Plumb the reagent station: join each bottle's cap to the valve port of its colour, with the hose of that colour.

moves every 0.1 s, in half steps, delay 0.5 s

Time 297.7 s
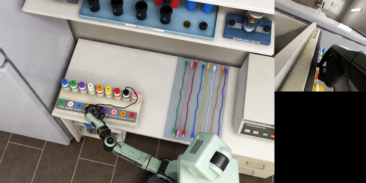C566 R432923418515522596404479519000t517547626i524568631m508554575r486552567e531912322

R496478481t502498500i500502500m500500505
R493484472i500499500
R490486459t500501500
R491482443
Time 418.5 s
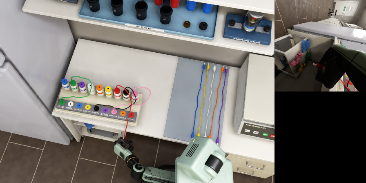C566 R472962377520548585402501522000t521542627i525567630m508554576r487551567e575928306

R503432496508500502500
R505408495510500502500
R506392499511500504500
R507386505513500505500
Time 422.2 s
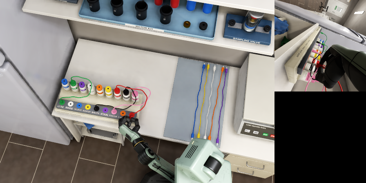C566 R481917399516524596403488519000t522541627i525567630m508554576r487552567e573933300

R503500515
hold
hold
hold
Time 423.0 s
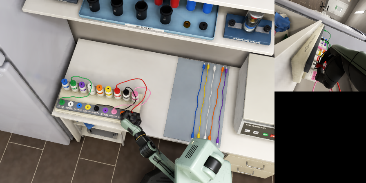C566 R483920408516524596403488519000t522541627i525567630m508554576r487552567e569934299

R500510500
R500510500
R500510500498500500500
hold
hold
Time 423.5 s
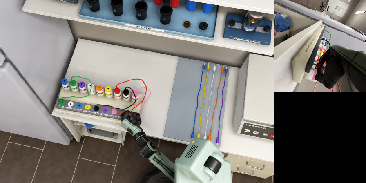C566 R483922408516524596403488519000t523541628i525567630m508554576r487552567e570933299

hold
hold
R500510502
R502514502500500500500
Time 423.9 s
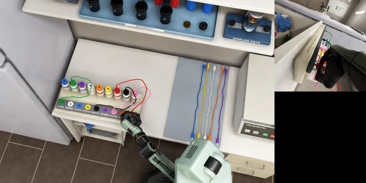C566 R483922407516525596403488519000t522541628i525567630m508554576r487552567e570933299

R502518502i506476481
R502522502500500500500
R502520502
R504524503500500500500
R503528505500502502500
R503532505t504524486i505477484
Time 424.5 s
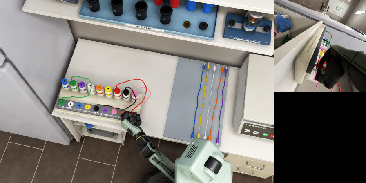C566 R483923407516525596403488519000t522541627i525567630m508554576r487552567e570933298

R505534505
R505536505498500498500
R506532503
hold
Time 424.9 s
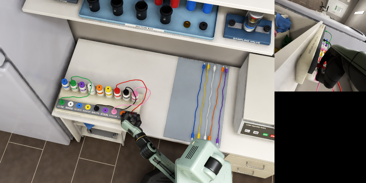C566 R483924407515524596403486519000t521541627i525567630m508554576r487552567e571933298

R505524505
R503518505
R501510504
R501506504
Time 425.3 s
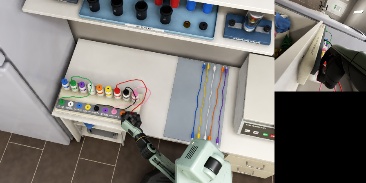C566 R483926407515524596403485519000t517543626i525568630m508554576r487552567e572933297

R501506504501500496500
hold
hold
R500500502500500500500
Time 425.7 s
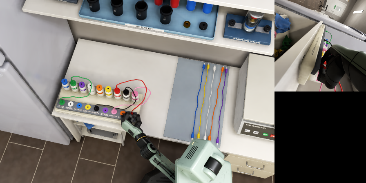C566 R483926407515524596403485519000t517543626i525568630m508554576r487552567e571933298

hold
R500502502
hold
R500500500500500500500
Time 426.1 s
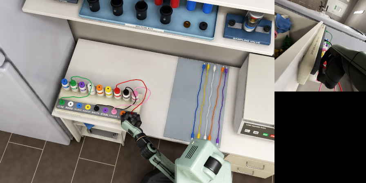C566 R483926407515524596403486519000t518543626i525568630m508554576r487552567e571933298

hold
hold
hold
Rt507522488i505477485
R500502502t503511495i502488494
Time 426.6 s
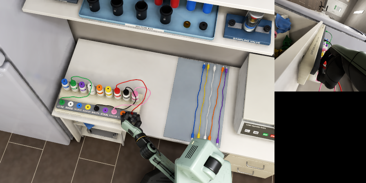C566 R483926407515525596403486519000t518543627i525567630m508554576r487552567e571933298

R501506504500502498500t500500499i500499500
R503506505501502496500t500499500i500501500
hold
Rt501500500
R502504502t501499500i500501500
Rt502495501i500505500m500500501r500499501
Rt503493502i499508500m500499506r500498506
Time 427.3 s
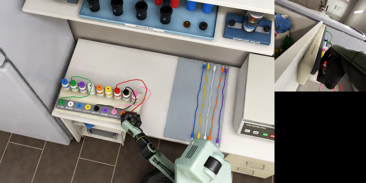C566 R483926407516524596403487519002t517541627i525569631m508554576r487552567e571933298

Rt504495502i499507500m500498509r500497508
Rt503499501i499503500m500498509r500497508
Rt502502500m500500507r500499506
R498500500i500499500m500500505r500500504
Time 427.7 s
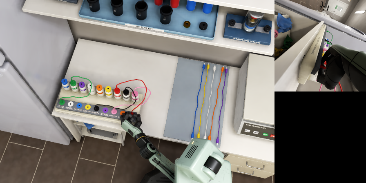C566 R484927408516524596403487519005t518539627i525571631m508554576r487552567e571933298

R496498497t501502500r500500503
R497498495t501502500
R496496487
R496492479
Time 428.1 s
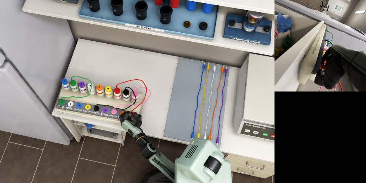C566 R484927408516524596403487519011t521534629i524578630m508552586r487548577e571933298

R493488464t500499500
R490484449t500499500
R490480437500502498500
R493480433501504494500
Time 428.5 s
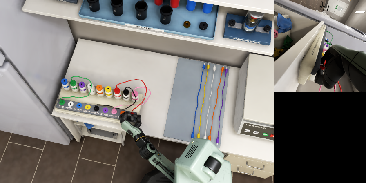C566 R483926406516524596403487519009t522537629i524577631m508552589r487548580e572933298

R495480430502508492500
R503486433502514490500
R508490436503518486500
R510494439505522485500
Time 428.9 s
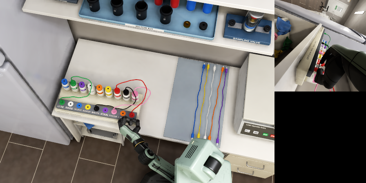C566 R481923396516524596403488520010t522536629i524577631m508552589r487548580e576932300

R512496439505528487500
R514498438506536489500
R515498436506542489500
R519498443506546491500
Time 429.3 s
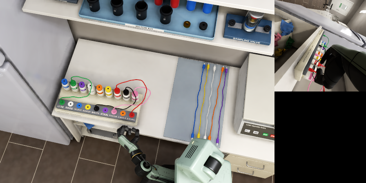C566 R482919381526520594404495528010t522536629i524577631m508552589r487548580e577933307

R528496452503550494500
R547496481498542500500
R568498515493528505500
R588498542489518506500
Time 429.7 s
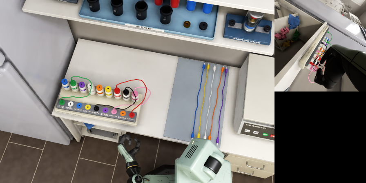C566 R486918367550513586413500550010t522536629i524577631m508552589r487548580e565935312

R596496553486512508500
R595496557488512508500
R592496559488518508500
R585498555490522508500
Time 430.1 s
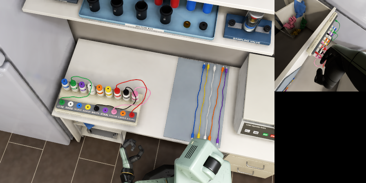C566 R498918362572513568431501572010t522536629i524577631m508552589r487548580e558935311

R576498550494522509500
R572498547496522509500
R568498546496524509500
R566498546498526512500
